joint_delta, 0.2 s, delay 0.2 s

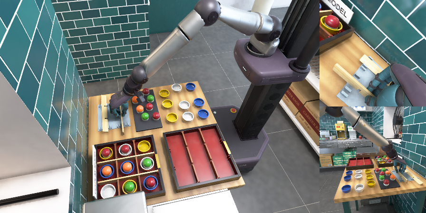R joints -11 68 5 59 -17 16 15, 760 175 27, 0 0 -100, 98 19 0, 3, tips 15 37 125, 21 55 126, 4 54 125, -13 51 122, -28 52 109. Torso joints 680. Base. Camera 659 815 831, -8 -64 -77, -99 13 0

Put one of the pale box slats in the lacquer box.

R502482503508501510497497t501518494i499491497m500498499r501497499l500499500 B500500500
